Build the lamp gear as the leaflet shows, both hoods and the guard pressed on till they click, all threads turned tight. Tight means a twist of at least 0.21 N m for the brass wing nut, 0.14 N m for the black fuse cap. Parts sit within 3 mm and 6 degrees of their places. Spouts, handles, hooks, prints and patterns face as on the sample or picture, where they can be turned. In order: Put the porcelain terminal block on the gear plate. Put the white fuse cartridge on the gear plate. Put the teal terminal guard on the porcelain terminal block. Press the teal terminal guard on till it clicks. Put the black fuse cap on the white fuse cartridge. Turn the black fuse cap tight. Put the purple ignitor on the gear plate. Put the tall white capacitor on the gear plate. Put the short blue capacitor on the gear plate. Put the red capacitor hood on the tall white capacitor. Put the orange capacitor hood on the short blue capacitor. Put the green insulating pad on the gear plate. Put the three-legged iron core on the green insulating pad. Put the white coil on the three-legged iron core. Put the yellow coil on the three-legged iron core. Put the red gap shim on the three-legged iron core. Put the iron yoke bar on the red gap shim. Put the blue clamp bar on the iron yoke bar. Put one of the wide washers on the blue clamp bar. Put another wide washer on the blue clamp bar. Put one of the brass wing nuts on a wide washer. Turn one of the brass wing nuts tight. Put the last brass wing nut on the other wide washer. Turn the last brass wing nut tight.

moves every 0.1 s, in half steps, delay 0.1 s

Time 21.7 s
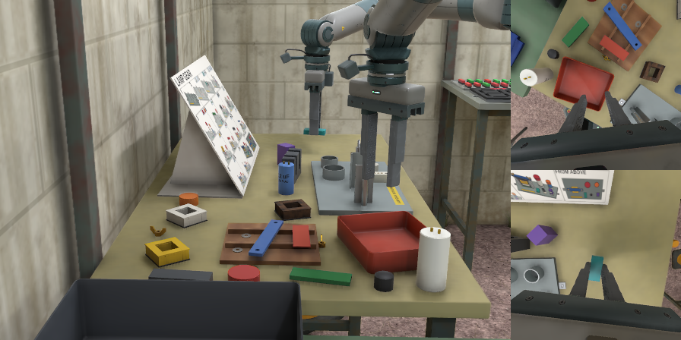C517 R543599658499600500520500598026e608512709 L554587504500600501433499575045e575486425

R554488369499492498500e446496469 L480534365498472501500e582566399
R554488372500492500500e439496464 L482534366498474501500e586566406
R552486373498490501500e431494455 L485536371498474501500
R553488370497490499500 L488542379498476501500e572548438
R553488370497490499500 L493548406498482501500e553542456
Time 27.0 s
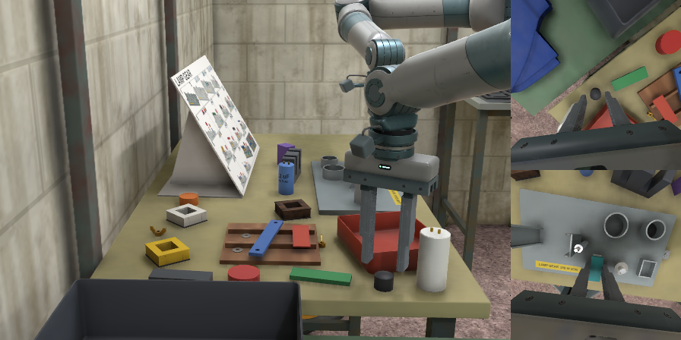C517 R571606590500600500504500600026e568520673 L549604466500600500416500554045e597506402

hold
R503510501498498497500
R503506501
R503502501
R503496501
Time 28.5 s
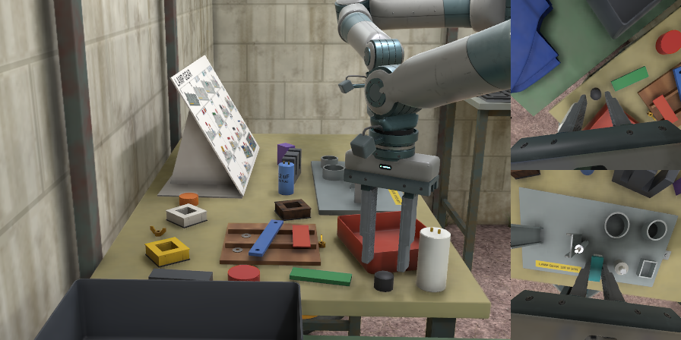C517 R571606590502600500503500600026e568520672 L549604466500600500416500554045e597506402

hold
hold
hold
R501500502499500498500
R500502500501500497500
R502504499
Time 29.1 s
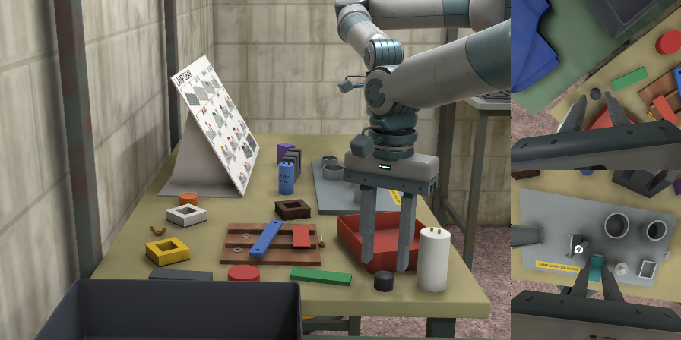C517 R571606590502600499503501600026e568520673 L549604466500600500416500554045e597506402

R506504499
R508504502
R509504504
R507504508
R502504508
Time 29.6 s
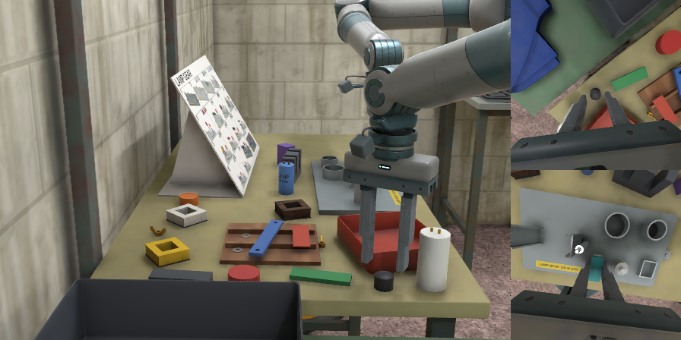C517 R571606590502600500503500600026e568520673 L549604466500600500416500554045e597506402

R499504505
R496504500
R499504498
R505504497
hold
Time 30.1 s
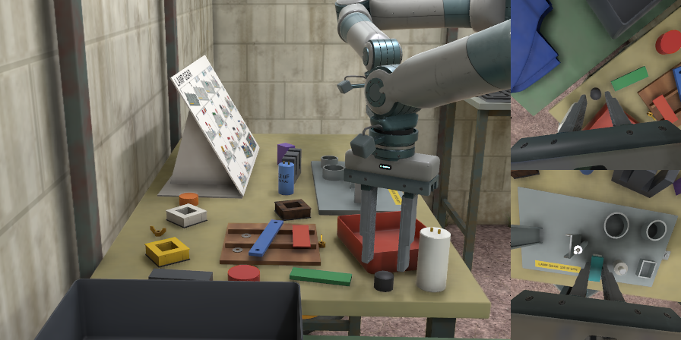C517 R571606590502600500503500600026e568520672 L549604466500600500416500554045e597506402

R505504501
hold
hold
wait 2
R504506502500500496500
hold
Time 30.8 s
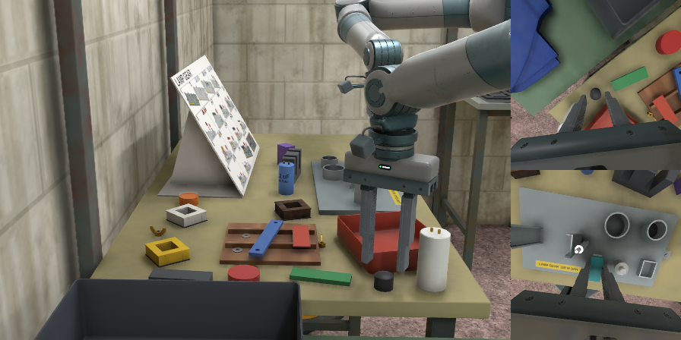C517 R571606590502600500503500600026e568520673 L549604466500600500416500554045e597506402

R505504504
hold
R505504501
hold
R504506500
R503506501
R504504502
R502504503
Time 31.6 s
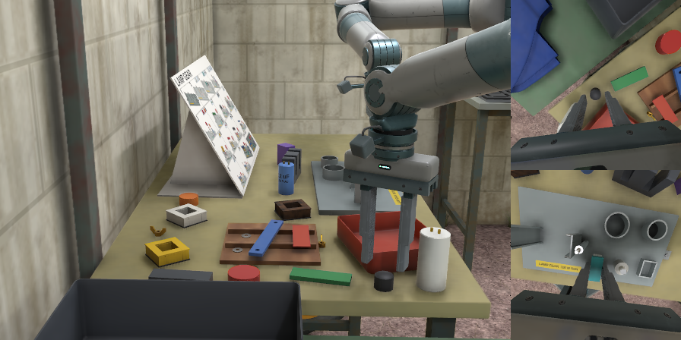C517 R571606590503600500503500600026e568520672 L549604466500600500416500554045e597506402

hold
hold
R503506505
R504504507
R506504506
hold
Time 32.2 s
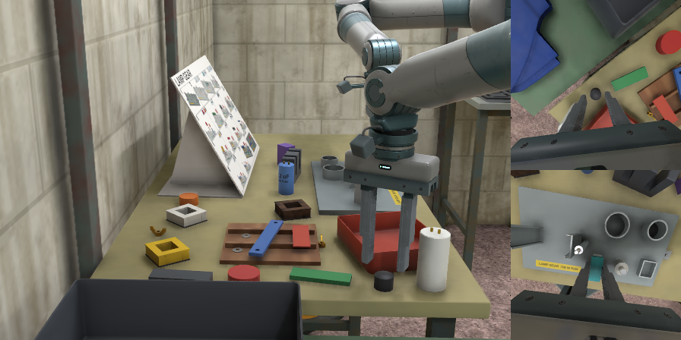C517 R571606590503600499503500600026e569520673 L549604466500600500416500554045e597506402

R507506503
R507506500
R508504498
hold
R507504496
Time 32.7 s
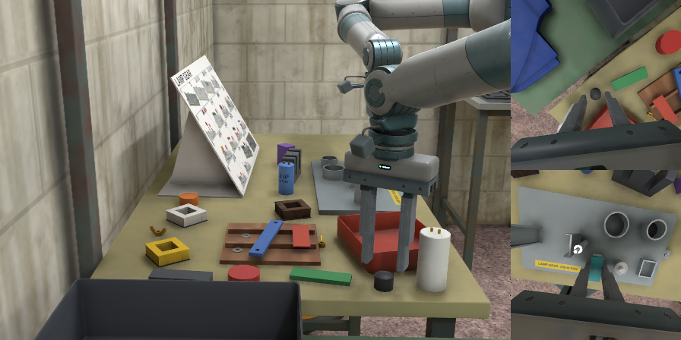C517 R572606590503600500503500600026e569520673 L549604466500600500416500554045e597506402

R504504495
R502504496
R499506498
R497504499
hold
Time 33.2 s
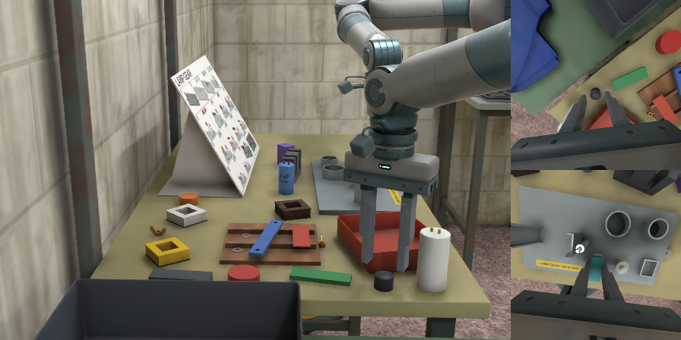C517 R572606589504600500503500600026e568520672 L549604466500600500416500554045e597506402

R495506499
R494504501
R495504503
R496504505
R500504507
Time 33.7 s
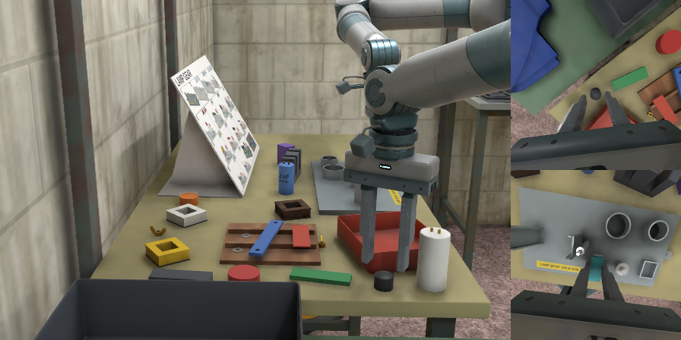C517 R571606589504600500503500600026e568520672 L549604466500600500416500554045e597506402

hold
R502504508
R505504509
R505504509
R507504508
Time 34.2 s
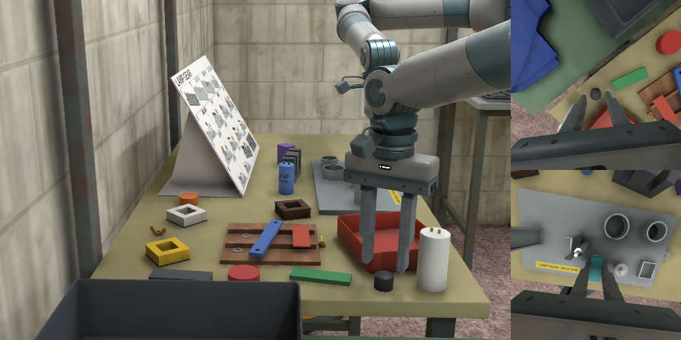C517 R571606590504600500503500600026e569520673 L549604466500600500416500554045e597506402

R509504504
R511504503
R511504503
hold
R509504499
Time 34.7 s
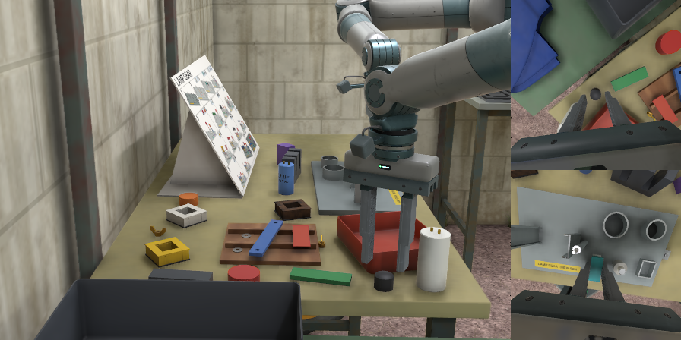C517 R571606590503600499503501600026e569521674 L549604466500600500416500554045e597506402

R511504498
R511506498
hold
R505504497
R504504495
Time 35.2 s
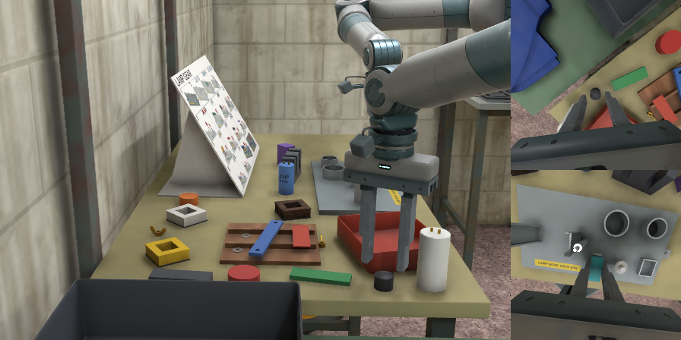C517 R572606590504600500503500600026e569521673 L549604466500600500416500554045e597506402

R503504493
R500504496
hold
R498504497
R496504498
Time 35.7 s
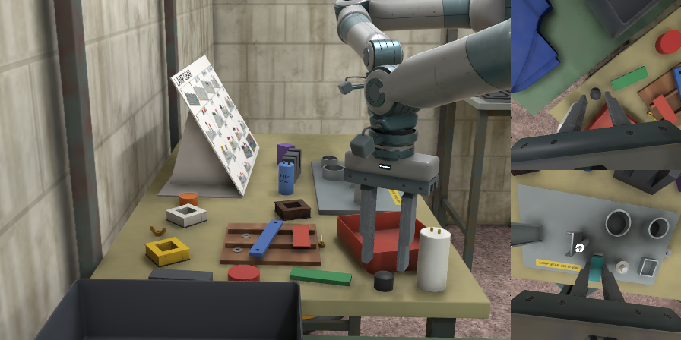C517 R572606589504600500503500600026e568521672 L549604466500600500416500554045e597506402

R495504499
R493504500
R491504501
R493504500
R494504501
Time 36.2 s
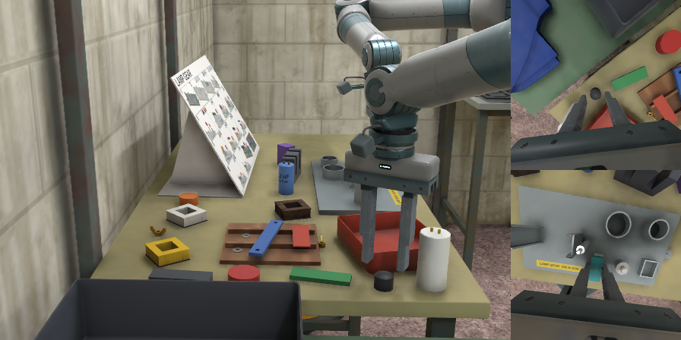C517 R571606589504600500503500600026e568521672 L549604466500600500416500554045e597506402

hold
R498504504
hold
R501504506
R502504508
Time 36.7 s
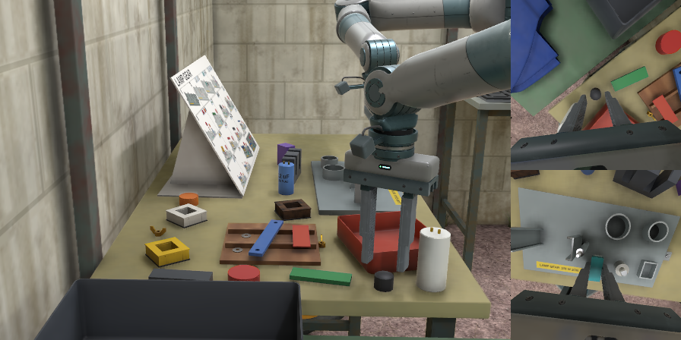C517 R571606589504600500503500600026e568521672 L549604466500600500416500554045e597506402

R503504510
R506504510
R510504508
hold
R511504503
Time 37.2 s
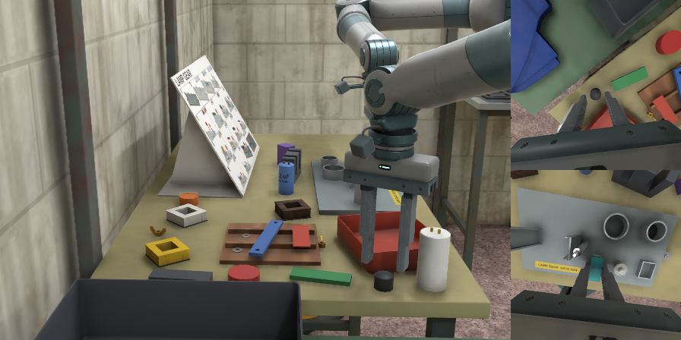C517 R571606590504600499503500600026e569521673 L549604466500600500416500554045e597506402

R509504499
R508504498
hold
R502504496
hold
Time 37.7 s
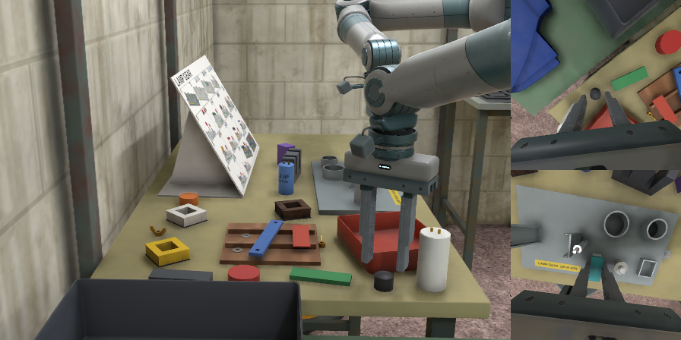C517 R572606590504600500503500600026e569521673 L549604466500600500416500554045e597506402

R501504497500504500500
R501504497
R499504498500502500500
R498504501500496500500
R498504501500492500500
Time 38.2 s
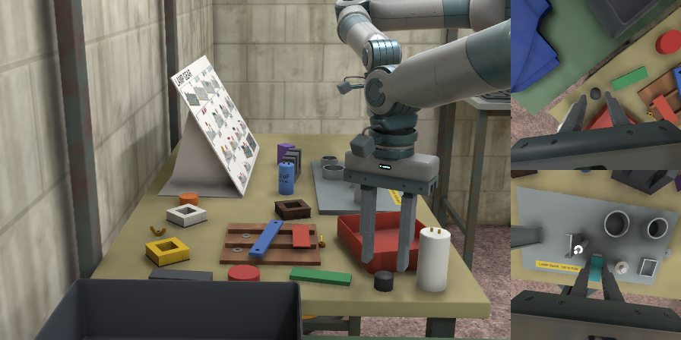C517 R572606589504600500505500600026e568521672 L549604466500600500416500554045e597506402

R498504501500496500500
R500506500499504498500
R501504502499508498500
R501504502499504498500
R502504503500498500500
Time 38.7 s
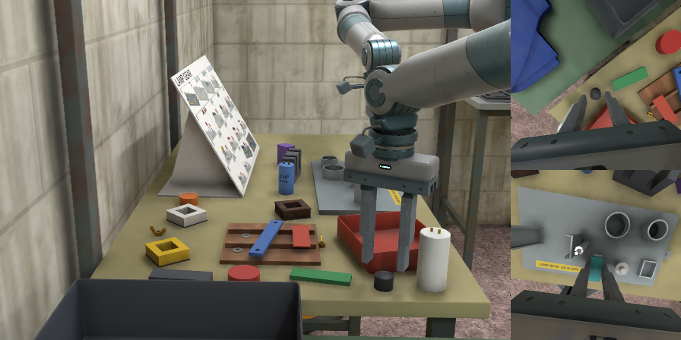C517 R571606589504600500504500600026e568521672 L549604466500600500416500554045e597506402

R502504503500494500500
R505504504
R505504504499500498500
R505504504499506498500
R504506502
